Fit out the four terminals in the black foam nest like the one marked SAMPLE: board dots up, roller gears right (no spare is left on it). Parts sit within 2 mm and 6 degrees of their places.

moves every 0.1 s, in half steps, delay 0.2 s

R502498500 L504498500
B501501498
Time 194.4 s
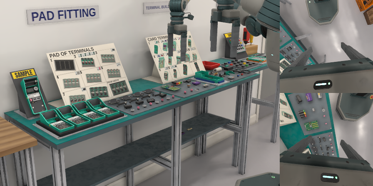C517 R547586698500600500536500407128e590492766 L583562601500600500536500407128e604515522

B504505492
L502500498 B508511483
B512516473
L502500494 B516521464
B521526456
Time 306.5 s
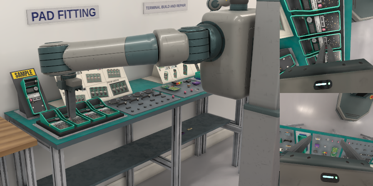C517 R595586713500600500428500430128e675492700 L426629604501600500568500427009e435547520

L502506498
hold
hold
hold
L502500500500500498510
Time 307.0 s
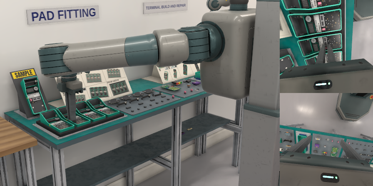C517 R595586713500600500428500430128e675492700 L426631604499600500568500427009e435549520

L502500500500500498508
L502496500
L502478498
L506462500502500502500
L525460516
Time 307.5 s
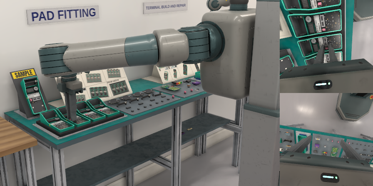C517 R595586713500600500428500430128e675492700 L426631604500600500568500427017e435549521

L553468536
L581480558e494494559
L600484571e494490581
L612486578498502500500e497496592
L614486579e500500598
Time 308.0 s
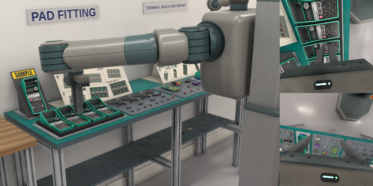C517 R595586713500600500428500430128e675492700 L434625610499600501568501427017e435547524

L616488579e504504604
L616492579e508506608
L616492579502502498500e512504607
L617492581e519506615
L614494579e523506613
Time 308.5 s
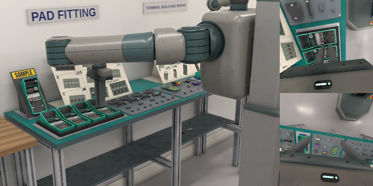C517 R595586713500600500428500430128e675492700 L457623626499600500568501426017e435546543

L614494579e531506622
L614498579e535506618
L617498581
L617500581
L616500579
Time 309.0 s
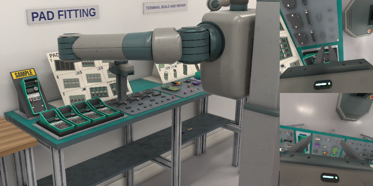C517 R595586713500600500428500430128e675492700 L480623643499600500567500426017e440547566

L614502579500502500500
L614504579
L614504579
L614506577502502500500
L614506577
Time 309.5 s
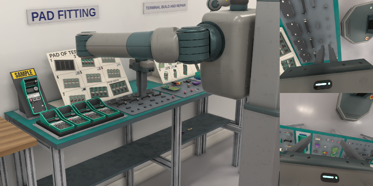C517 R595586713500600500428500430128e675492700 L504623660499600499566500425017e451549590

L614508579
L614510579
L614510577
L604512572502502498500
L591510563
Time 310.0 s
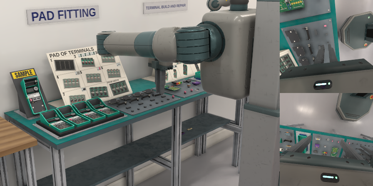C517 R595586713500600500428500430128e675492700 L527625676499600499566500425017e469551611

L570508549
L549506532
L527502516
L513500507
hold
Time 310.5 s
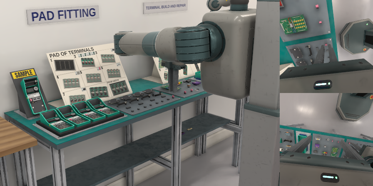C517 R595586713500600500428500430128e675492700 L542627687500600500565499424017e485553624

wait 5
L500498496
L498498496
hold
L498498496
hold
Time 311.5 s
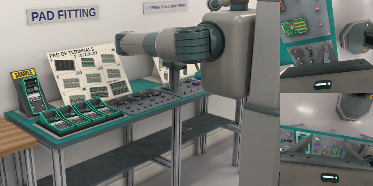C517 R595586713500600500428500430128e675492700 L543627688500600500565500424017e487553624

hold
L500512498500496500500
L498526500500494500500
L498534500500494500500
L500530500
L500518500
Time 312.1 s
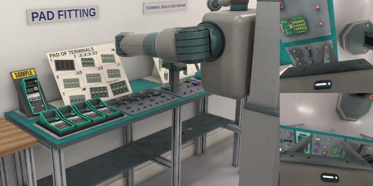C517 R595586713500600500428500430128e675492700 L543630688500600500567500426017e487554624

hold
hold
hold
hold
L500498496500500500491
hold
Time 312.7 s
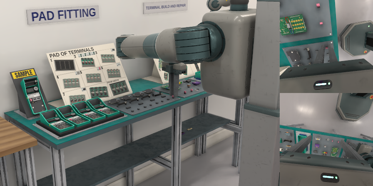C517 R595586713500600500428500430128e675492700 L543633689500600500568500426017e487557624

hold
hold
L500490498500500500497
L500478498502500500506
L487470489
L464470471
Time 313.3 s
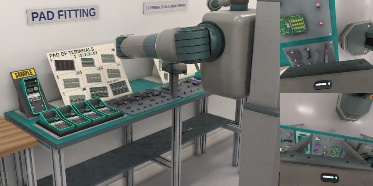C517 R595586713500600500428500430128e675492700 L543633688500600500568500426009e487557624

L434474449
L410478431
L398482420498500500500
L391484416
L391484414
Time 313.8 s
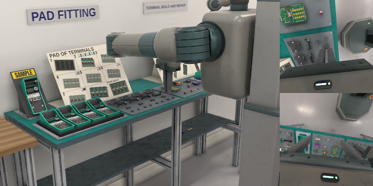C517 R595586713500600500428500430128e675492700 L532628681500600501568501426009e478554618

L389484414
L389484414
L389486414e422484400
L389488414e428480397
L389490414e434486393
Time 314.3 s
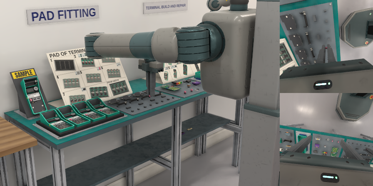C517 R595586713500600500428500430128e675492700 L510625664500600501567501426009e458551600

L389490414e437488386
L389490414e445490388
L389490414
L389492414
L389494414
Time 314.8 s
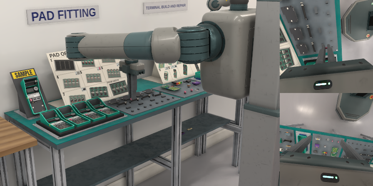C517 R595586713500600500428500430128e675492700 L488623647500600501567500426009e444548577

L389496412500498500500
L389498412
L389500412
L389500414e488492397
L389502414e493492402
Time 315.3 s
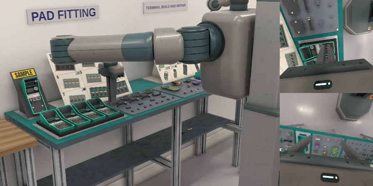C517 R595586713500600500428500430128e675492700 L465622630501600501568500427009e436547553

L389502414e497492404
L389504414e499494410
L389504416
L389506414
L391506414
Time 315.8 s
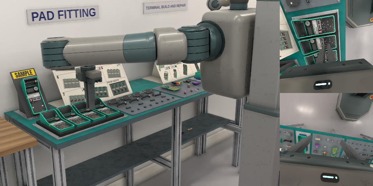C517 R595586713500600500428500430128e675492700 L443623614501600501568500427009e435545531

L389508414
L396510420
L404510427
L423510440
L442508454e504496480
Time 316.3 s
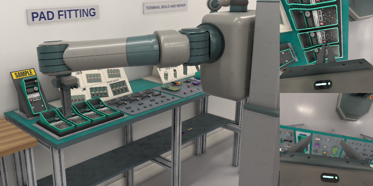C517 R595586713500600500428500430128e675493699 L421625597501600501568500427009e436546515

L464504471
hold
L493500492498500502500
hold
hold
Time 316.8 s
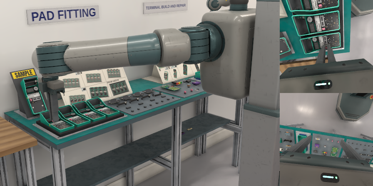C517 R595586713500600500428500430128e675492700 L411627590500600501568500427009e437545509

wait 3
L504498500
L504498502
hold
L502498500
hold
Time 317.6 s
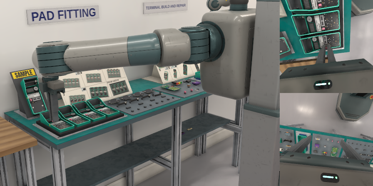C517 R595586713500600500428500430128e675492700 L411627590500600500568500427009e437545510

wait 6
L502506500
L502514502
L502520502
L502520500
L502518498
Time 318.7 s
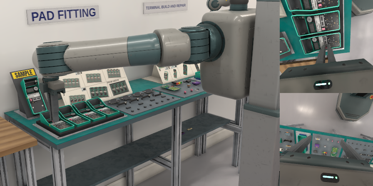C517 R595586713500600500428500430128e675492700 L411628590500600500568500427009e437546510

L502512498
L502508500
L502502500
hold
hold
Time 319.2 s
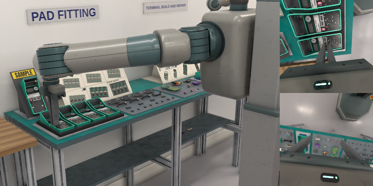C517 R595586713500600500428500430128e675492700 L411631590500600500568500427009e437547511

L502500498502500500510
L502500498502500500508
hold
L502496500500500500500
L502486500
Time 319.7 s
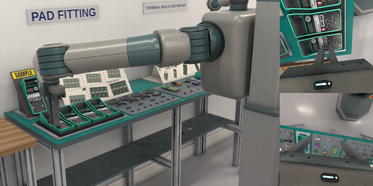C517 R595586713500600500428500430128e675492700 L411632590500600500568500427017e437547510

L502470500
L513460511
L533462532
L557470558
L574476581
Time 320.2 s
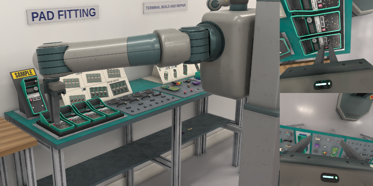C517 R595586713500600500428500430128e675492700 L412627591500600500568500427017e437546510

L588478596
L594482599e489494589
L596484601
L598488601
L596490601
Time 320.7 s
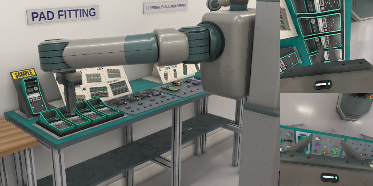C517 R595586713500600500428500430128e675492700 L427623608500600500568500427017e435545521

L596494601
L596496601
L596500601e513502615
L596502599
L596504599
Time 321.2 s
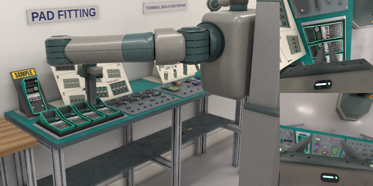C517 R595586713500600500428500430128e675492700 L446622629500600500568500427017e435545542

L596508599
L596514599
L592520595
L583522586
L567520569
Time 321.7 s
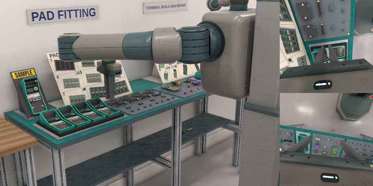C517 R595586713500600500428500430128e675492700 L466624649500600500568500427017e440547566

L548514550
L530510530
hold
L506502504
hold
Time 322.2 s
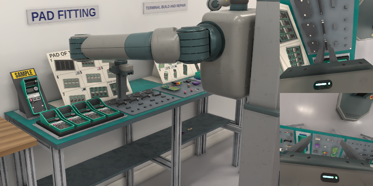C517 R595586713500600500428500430128e675492700 L477627661500600500568500427017e447550582

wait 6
L500498496
hold
hold
L498514498
L498530500500502500500
L500538500
L500534500
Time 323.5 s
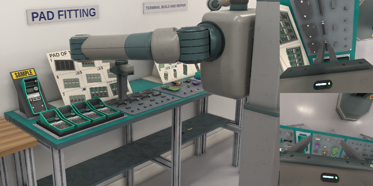C517 R595586713500600500428500430128e675492700 L477628662500600500568500427017e447551582

L500522498
hold
hold
hold
hold
